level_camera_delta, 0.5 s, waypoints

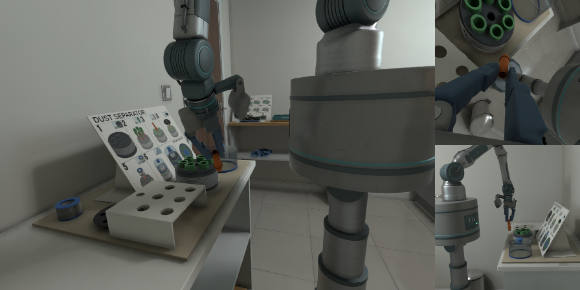R -8 152 563, 17 87 45, 94 -28 18, 18. Base. Camera 1177, -1 23 97, 100 6 0

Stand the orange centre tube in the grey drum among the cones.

R482459539455553498494 B500500500
